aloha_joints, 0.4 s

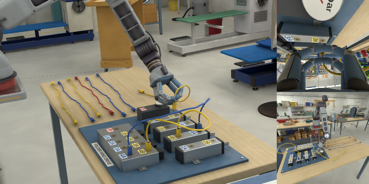R joints 1 61 93 -74 45 52, 804 -184 91, 13 -68 -72, 98 18 1, 0, tips 18 -4 131, 18 5 131, -18 7 131, -18 -7 131. Torso joints 567. Base. Camera 151 -1615 661, 32 89 -31, 93 -36 -7
[0.023, 1.059, 1.616, -1.294, 0.779, 0.910, 0.00, 0.018, -0.004, 0.131, 0.018, 0.005, 0.131, -0.018, 0.007, 0.131, -0.018, -0.007, 0.131, 0.567, 0.000, 0.000, 0.000]

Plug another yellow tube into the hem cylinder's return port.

[0.030, 1.096, 1.568, -1.289, 0.779, 0.894, 0.00, 0.018, 0.020, 0.108, 0.018, -0.030, 0.094, -0.018, -0.027, 0.095, -0.018, 0.028, 0.095, 0.567, 0.000, 0.000, 0.000]
